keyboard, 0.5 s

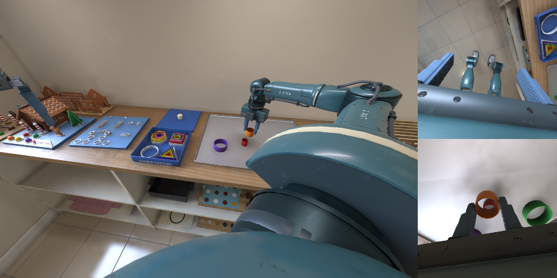R 203 404 549, 1 100 0, 76 0 -65, 40. L -385 160 211, 0 100 0, 70 0 72, 110. Base. Head -46 40. Camera 482, 0 64 77, 100 0 0

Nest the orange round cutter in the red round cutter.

R> a20 f7 s20 q3 x5
